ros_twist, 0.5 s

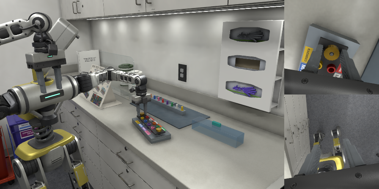R 369 -135 407, 0 0 -100, 0 -100 0, 47. L 237 490 66, 0 0 -100, 35 94 0, 36. Base. Camera 1080 -510 610, -61 73 -31, 77 63 -4

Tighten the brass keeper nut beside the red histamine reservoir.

right_twist: {linear: {x: 0.000, y: 0.000, z: 0.000}, angular: {x: 0.00, y: 0.00, z: 0.00}}
right_gripper: {position: 0.047}
left_twist: {linear: {x: 0.000, y: 0.000, z: 0.000}, angular: {x: 0.00, y: 0.00, z: 0.02}}
left_gripper: {position: 0.000}
cmd_vel: {linear: {x: 0.000, y: 0.000}, angular: {z: 0.000}}
